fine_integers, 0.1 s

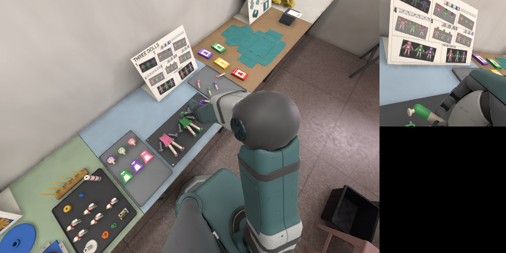R 208 550 905, -20 21 -96, 61 79 4, 3, tips 15 33 124, 16 59 126, 7 44 67. Base. Head 53 66. Camera -24 221 1601, 24 33 -91, 80 -60 0
20751,55032,90498,-9235,-27180,-1972,301,1540,3323,12428,1563,5895,12569,679,4353,6740,0,0,0,9297,11508

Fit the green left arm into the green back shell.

22384,54508,88112,-10349,-26446,-1330,0,1606,3848,12282,1689,5463,12457,676,4355,6756,-4,0,2,9285,11503
